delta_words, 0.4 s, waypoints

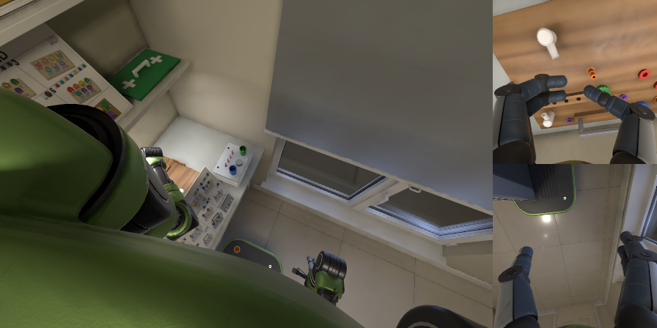R 251 922 -47, 5 99 10, 42 -11 90, 126, tips 0 -75 146, 12 74 147, -12 74 147. L -445 912 350, 2 100 -2, -68 0 -73, 22, tips 0 20 129, 12 -19 131, -12 -19 131. Base. Head 25 62. Camera 1040, 0 88 47, 100 0 0

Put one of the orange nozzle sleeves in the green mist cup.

R right 1 tipnear 1 cw 1i500500500m500500500 L left 45 down 47 near 27 tipaway 1 ccw 7 tipleft 1 open 1t500500500i500500500m500500501 B500500500 E500500
